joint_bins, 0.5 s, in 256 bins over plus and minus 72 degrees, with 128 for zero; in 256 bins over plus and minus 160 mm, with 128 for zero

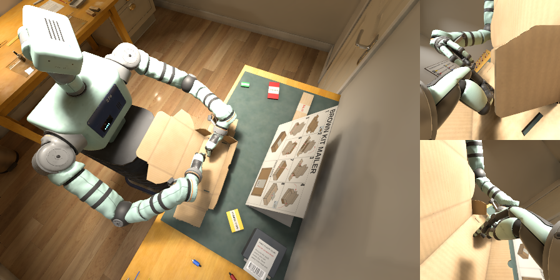R joints 49 26 -22 92 115 -95 -19, 482 -23 938, -2 34 -94, -6 94 34, 0, tips 12 45 102, 21 40 101, 3 42 105. L joints 48 28 -29 80 121 -90 -39, 491 41 864, -5 -35 -94, 14 93 -35, 0, tips 18 -37 68, 15 -40 105, 5 -37 63. Torso joints 233. Base. Camera 668 -246 1734, -21 37 -91, 94 35 -7

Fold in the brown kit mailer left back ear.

94 144 156 158 139 134 126 0 128 128 128 128 128 128 128 128 128 128 128 128 128 128 128 128 0 128 128 128 127 127 128 128 128 128 128 128 128 128
